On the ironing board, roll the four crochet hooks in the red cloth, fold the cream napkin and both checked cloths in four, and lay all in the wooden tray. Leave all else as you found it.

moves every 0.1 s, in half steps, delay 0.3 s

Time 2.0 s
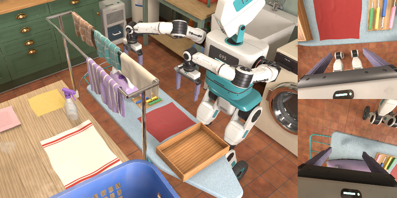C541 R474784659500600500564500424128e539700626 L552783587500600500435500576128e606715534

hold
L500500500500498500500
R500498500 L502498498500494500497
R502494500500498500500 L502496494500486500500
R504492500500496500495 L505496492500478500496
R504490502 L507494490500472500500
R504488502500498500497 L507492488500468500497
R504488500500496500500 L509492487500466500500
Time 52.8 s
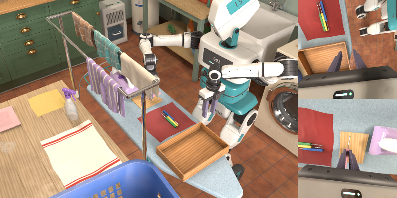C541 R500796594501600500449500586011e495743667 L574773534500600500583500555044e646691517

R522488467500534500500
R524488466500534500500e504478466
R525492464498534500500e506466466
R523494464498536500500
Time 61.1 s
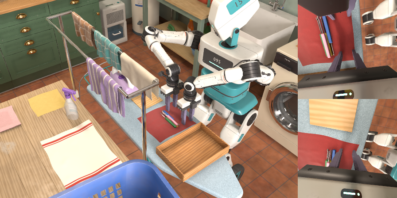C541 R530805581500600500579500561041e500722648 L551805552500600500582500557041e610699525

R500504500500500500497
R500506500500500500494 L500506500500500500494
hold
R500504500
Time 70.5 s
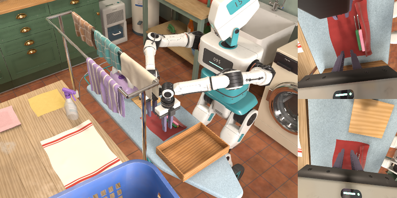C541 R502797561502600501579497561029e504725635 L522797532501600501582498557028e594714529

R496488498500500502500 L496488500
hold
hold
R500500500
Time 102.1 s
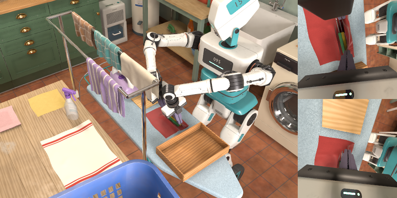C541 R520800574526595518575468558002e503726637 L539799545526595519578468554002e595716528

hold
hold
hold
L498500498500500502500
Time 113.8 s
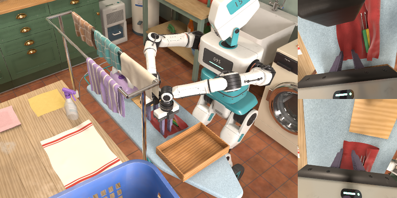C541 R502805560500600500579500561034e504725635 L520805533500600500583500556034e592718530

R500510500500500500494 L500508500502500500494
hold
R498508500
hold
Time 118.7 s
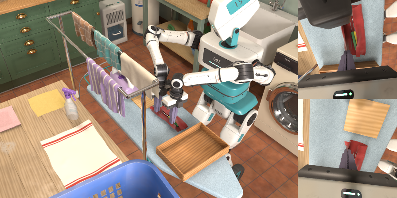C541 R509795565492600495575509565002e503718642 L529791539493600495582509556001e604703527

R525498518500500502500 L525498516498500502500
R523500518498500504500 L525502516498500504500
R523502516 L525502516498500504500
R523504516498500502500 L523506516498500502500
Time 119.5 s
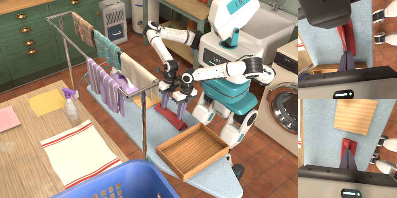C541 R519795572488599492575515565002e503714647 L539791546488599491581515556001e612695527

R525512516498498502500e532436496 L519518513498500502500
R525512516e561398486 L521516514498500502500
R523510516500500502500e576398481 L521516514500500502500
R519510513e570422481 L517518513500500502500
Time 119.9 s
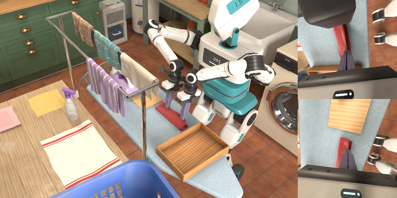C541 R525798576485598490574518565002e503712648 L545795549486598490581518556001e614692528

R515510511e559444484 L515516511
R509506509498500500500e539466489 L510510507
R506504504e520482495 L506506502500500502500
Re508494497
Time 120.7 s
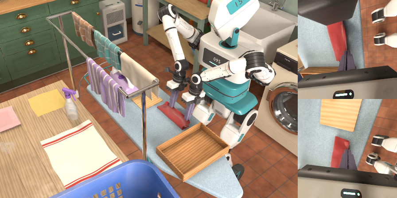C541 R531801580483598489574520565002e524687643 L550800553483598489581520556001e614690530

R502500502502500500500 L504502502500500498500
R506502502504498498500 L506504504500500496500
R508504505504496496500 L508506507502500494500
R508506505504496494500 L509506509505500492500
R508508505505498492500 L509508509507500492500
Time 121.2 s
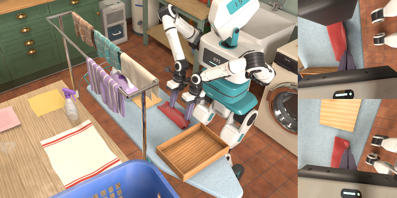C541 R531801581484598489574519565002e524687643 L550801553484598489581519556001e614690530

R508508505505500492500 L508510505505500492500
R504508502504500494500 L504508502502500494500
L502506502
hold
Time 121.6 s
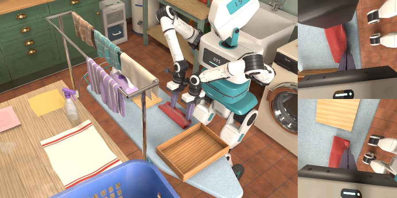C541 R533802582489599493573513567002e522689643 L552802555490599493582513556001e613692529

hold
hold
hold
R500500500500500500510 L500500500502500500510
R500500500500500500509 L500500500502500500509
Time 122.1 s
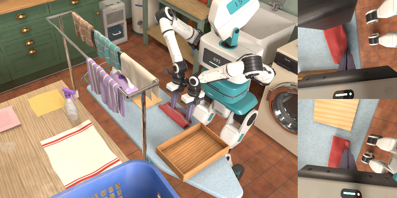C541 R533803582491599494573511567002e520690642 L553803555491599493582511556001e612694528

hold
hold
hold
hold
hold
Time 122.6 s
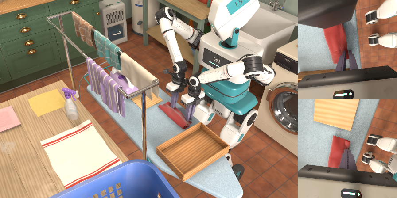C541 R533803582491599494573511567008e520690642 L553803555491599494582510556011e612694528

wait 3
R504500502500500498500 L502500500500500498500
R508500505500500496500 L506500504
R511500509502500494500 L513498509502498496500
R517500511504498494500 L519498511504498494500
R521498514505498492500 L521496514504500494500
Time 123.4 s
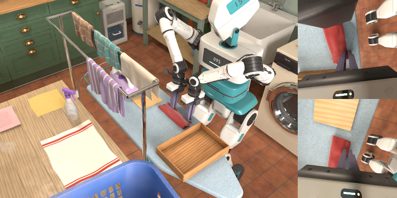C541 R534803582491599494573510567011e520690642 L553803555492600494582510557010e612694528

R521494514505500492503 L519494513505500492503
R513486509504500494500 L513486509504500494500
R506478504502500496505 L506478504504500496505
R502472500502500496500 L502472502502500496500
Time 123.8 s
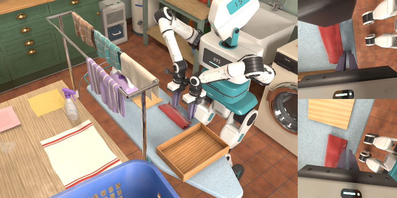C541 R537803584496600497573505568011e519691644 L557803558496600496582506557010e613694527

R500470500502500496507 L500470502502500496507
R496472498 L496472498
R492476495500500500505 L492476493500500498505
R488480493 L489480491
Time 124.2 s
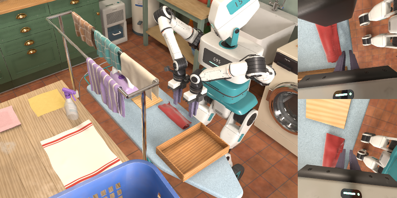C541 R539798586499600499573501568016e518691646 L558798559499600499582501557015e615693526

R487484491 L487486491
R489490491 L488490493
R494496494 L494494496
R498498498
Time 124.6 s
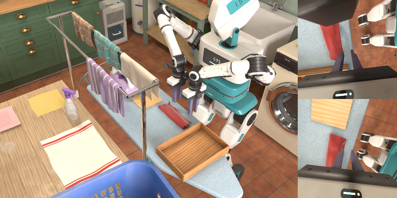C541 R538793585500600499573500568028e518690649 L557793558501600500582500557027e616693526

R498498500500500500503 L498500500500500502503
hold
hold
hold
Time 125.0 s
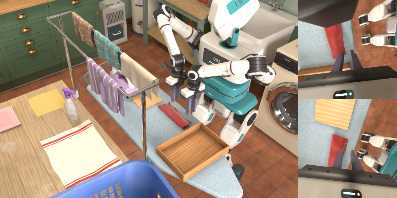C541 R536791584500600500573500568028e518690649 L555791557501600500582499557027e616693526

hold
hold
hold
R498500506 L498500502500502500500
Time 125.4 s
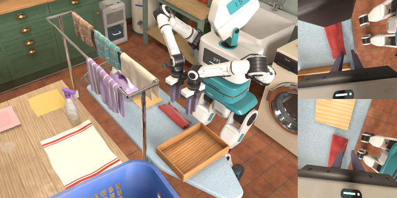C541 R536791584500600500573500568031e517690649 L555791557500600500582500557030e616693526

R491498511502496500500 L496500506500504500500
R482494521502492500500 L491498513500508498500
R476492530500488500500 L486498521500510498503
R469492540500484500500 L482500527500512500500
R467490546500482500500 L478500529500514500505
R465490546500482500500 L476498530500514500500
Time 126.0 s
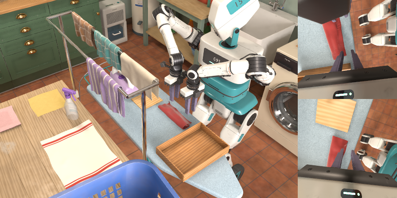C541 R534791586500600500571499570031e516691651 L554791558501600500584500555030e615693527

R465490546502482502500 L476500532500514500500
R467490548502484502500e480528559 L476502534500512500500
R465488548500484500500e471546564 L473502536502510502500
R465490548500484500500e476546562 L469500538500510502500
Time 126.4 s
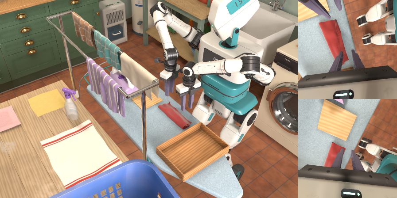C541 R526788596501600500561500579031e513693664 L549791565501600499589499546035e609694530

R465490548502484500500e482544559 L469502542500512500503
R465490546502484500500e490538555 L469504542500512500500
R465490546500486500500 L467506542500510500504
R467490546500486500500 L469506542502510500500
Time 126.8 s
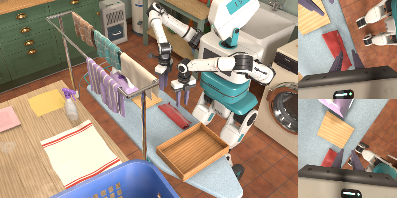C541 R519786606500600500551500586031e507701678 L543791573500600500593500538035e602696536

R465490546502484500500 L471510538502510500500
R463488543502488502500e501534544 L470518532500508502500
R465486542502494502500e501538542 L472528528500504502500
R478492531e502522526 L483536519
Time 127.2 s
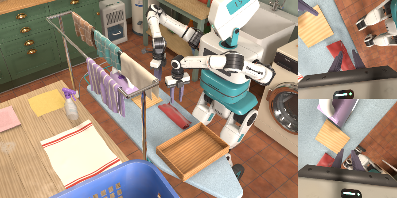C541 R511784616500600500540500592031e507709691 L536792582501600500595499530039e594700543

R491496511 L494540506
R498498500500500500500 L498530500
L500520500
hold
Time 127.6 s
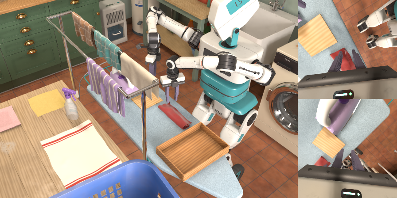C541 R504781625500600500535500594031e507715700 L531798588501600500597499526039e588704548

R500500500
hold
hold
L502500500
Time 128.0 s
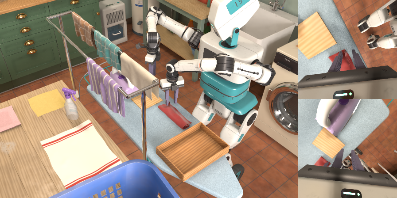C541 R504781625500600500535500594031e507716700 L531803588500600500597500526039e587706548

L506500498
L510500499
L514500499
L518502499
L520502499
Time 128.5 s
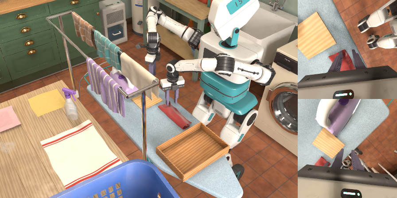C541 R504781625500600500535500594031e507715700 L531803588500600500597500526039e587706548

L520502497
L520500495
L517500491
L513502489
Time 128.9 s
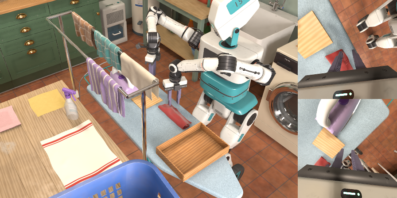C541 R504781625500600500535500594031e507715700 L535803588500600500597500526039e589704546

L513502487
L513500485
L513498483
L513500483
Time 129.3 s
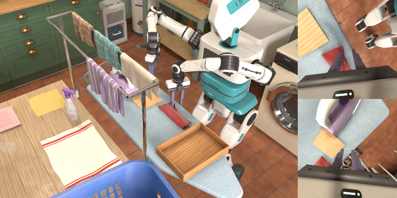C541 R504781625500600500535500594031e507715700 L539803586500600500597500526039e591703544

L513500485
L513500485
L513500483
L513500483
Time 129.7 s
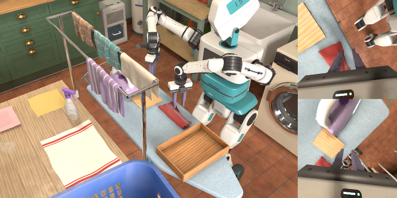C541 R504781625500600500535500594031e507715700 L542803583500600500596500526039e594701541

L511500483
L511500483
L509500485
L507500486
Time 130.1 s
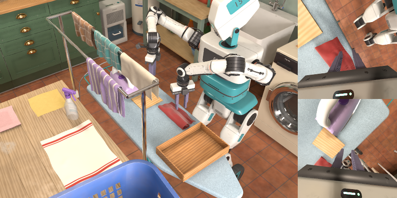C541 R504781625500600500535500594031e507715700 L544803579500600500597500526039e596700538

L505500490
L502500494
hold
hold
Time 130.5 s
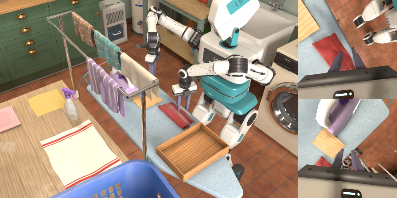C541 R504781625500600500535500594031e507716700 L547803576500600500596500526039e599700535

hold
L500494500
L500488500500498500503
L500480500500496500503
L500474500500496500508
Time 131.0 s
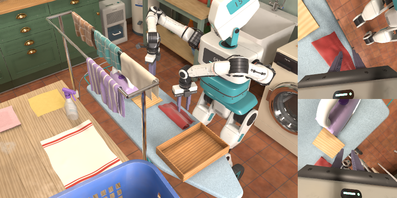C541 R504781625500600500535500594031e507715700 L547803575500600500597500526039e599700535

L496474498500492500500
L493480491500486500516
L483486483500482500500
L474488474500482500508
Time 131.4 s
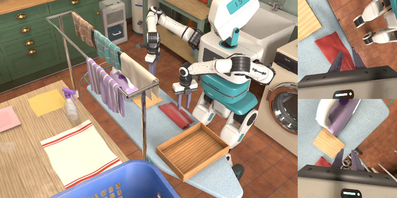C541 R504781625500600500535500594031e507715700 L547798575500600500596500529047e601698535

L470492470500482500500
L468494470500482500507
L468498470500482500500
L470502472500484500504
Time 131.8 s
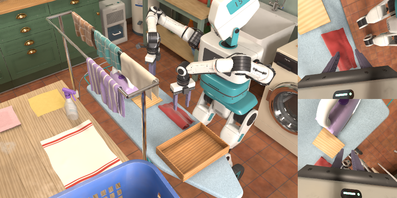C541 R504781625500600500535500594031e507715700 L542795570500600500591500541063e601697535

L474508476500486502500
L479510482498488502500
L487508489498492500500
L492506493500494500500
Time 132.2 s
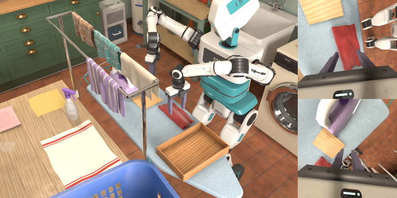C541 R504781625500600500535500594031e507715700 L536795564500600500585500553074e599700534

L496504496
L498500498
hold
hold
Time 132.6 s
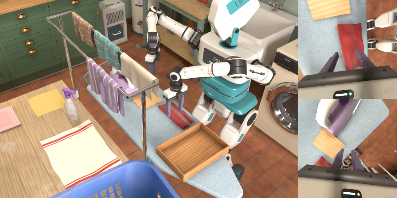C541 R504781625500600500535500594031e507715700 L533797562500600500581500558074e598702535

L500504500
L500508500
L500516500
L500522500
L500524500
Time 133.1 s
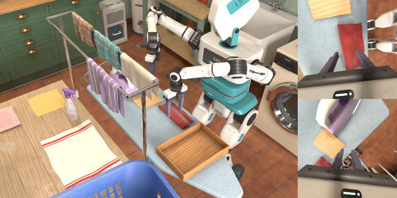C541 R504781625500600500535500594031e507715700 L533797561500600500581500558074e598702535

L500524500
L500518500
L500510500
L500504500
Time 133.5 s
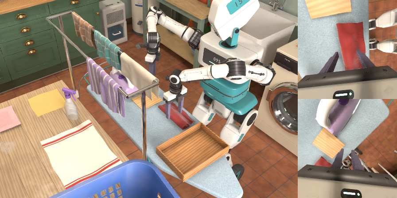C541 R504781625500600500535500594031e507715700 L533801561500600500581500558074e596704535

hold
hold
L500500500500500500497
hold
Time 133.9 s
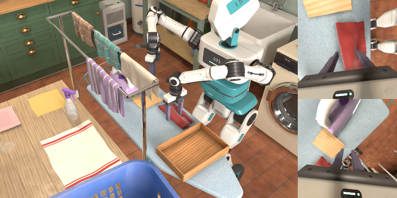C541 R504781625500600500535500594031e507715700 L533804561500600500581500558074e596705535

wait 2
L500500500500500500497
hold
L500500500500500500497
hold
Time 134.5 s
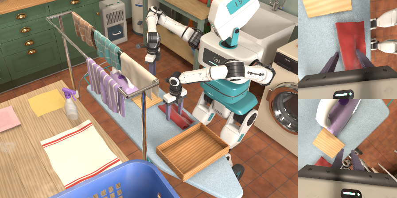C541 R504781625500600500535500594031e507715700 L533804561500600500581500558071e596705535

L500500500500500500497
hold
L500500500500500500497
hold
